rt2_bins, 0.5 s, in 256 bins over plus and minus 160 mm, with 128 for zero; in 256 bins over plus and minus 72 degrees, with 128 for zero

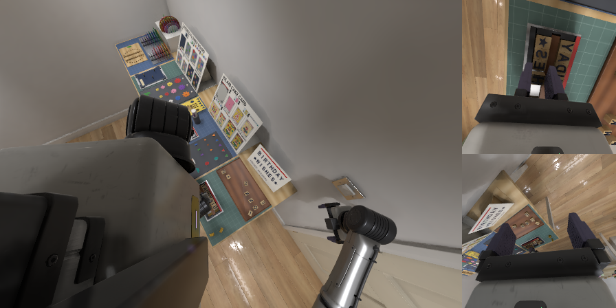R 517 8 1169, 0 0 -100, 0 -100 0, 94. L 0 172 875, -18 38 -91, 90 44 0, 25. Base. Head 85 68. Camera 165 57 1776, 3 37 -93, 100 -9 0

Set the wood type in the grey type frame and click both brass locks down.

0 128 128 128 128 128 128 0 127 131 116 128 128 128 160 128 128 128 128 128
